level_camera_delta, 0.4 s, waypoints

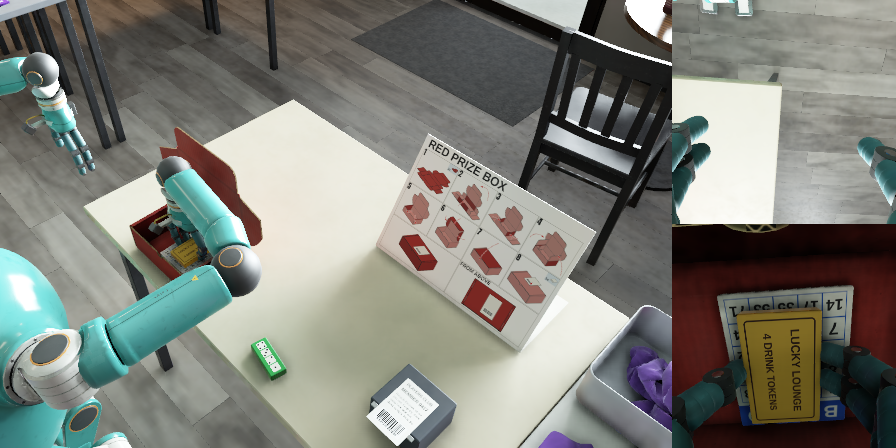R -324 1083 972, 0 100 2, -71 -1 71, 52, tips 0 -36 145, 12 33 146, -12 33 146. L -625 956 1156, 0 100 1, -70 -1 71, 116, tips 0 67 145, 12 -66 147, -12 -66 147. Base. Camera 1913, 1 72 70, 100 -2 0

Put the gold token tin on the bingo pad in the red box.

R500503499499500500508t500495500i500505500m500504500 L500500500500500500499t500500500i500500500m500500500 B500500500
